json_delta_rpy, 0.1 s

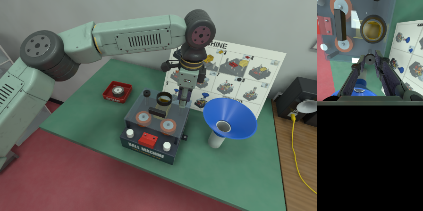R 511 -538 151, 0 0 -100, 94 -33 0, 25. Base. Camera 131 -409 556, 66 -7 -75, -8 -100 3

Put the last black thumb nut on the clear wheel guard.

{"arm": {"position": {"x": 0.0, "y": 0.0, "z": -0.7}, "grip": 0.00}}
